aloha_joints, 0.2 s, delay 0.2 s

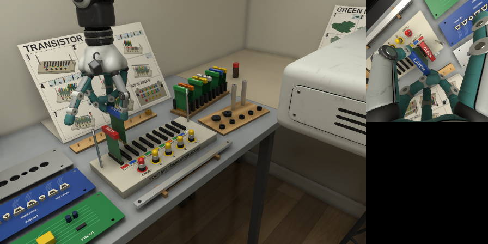R joints -21 43 95 8 44 14, 574 229 152, -7 8 -99, 100 2 -7, 38, tips 0 -60 148, 111 -36 130, 6 8 142, -6 8 143, 16 5 117. Torso joints 783. Base. Camera 29 490 441, 64 -58 -50, -69 -72 -4
[-0.372, 0.757, 1.656, 0.148, 0.769, 0.248, 0.24, 0.000, -0.060, 0.148, 0.111, -0.036, 0.130, 0.006, 0.008, 0.142, -0.006, 0.008, 0.143, 0.016, 0.005, 0.117, 0.783, 0.000, 0.000, 0.000]

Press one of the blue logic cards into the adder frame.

[-0.372, 0.781, 1.644, 0.144, 0.769, 0.260, 0.14, 0.000, -0.036, 0.144, 0.112, -0.036, 0.129, -0.004, -0.006, 0.130, 0.004, -0.006, 0.131, 0.016, 0.005, 0.116, 0.782, 0.000, 0.000, 0.000]
